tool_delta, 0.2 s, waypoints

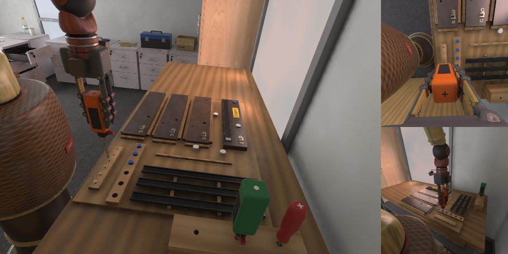R -226 297 470, 1 100 -1, 99 -1 -11, 41. Base. Camera 487, 3 55 83, 100 -6 0

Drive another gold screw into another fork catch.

R500499498500500500479 B500500500
